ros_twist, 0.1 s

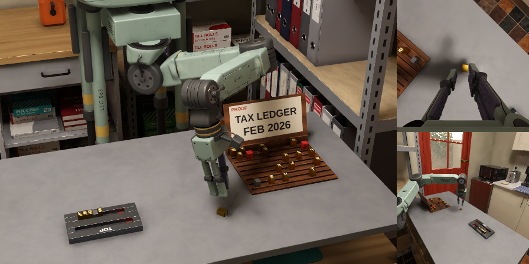R 755 24 82, 17 17 -97, 63 -78 -2, 24. Base. Camera 1943 -467 998, -81 29 -51, 34 94 0

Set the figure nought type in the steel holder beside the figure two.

twist: {linear: {x: 0.052, y: 0.019, z: -0.014}, angular: {x: -0.62, y: 0.67, z: -0.16}}
gripper: {position: 0.024}
cmd_vel: {linear: {x: 0.000, y: 0.000}, angular: {z: 0.00}}
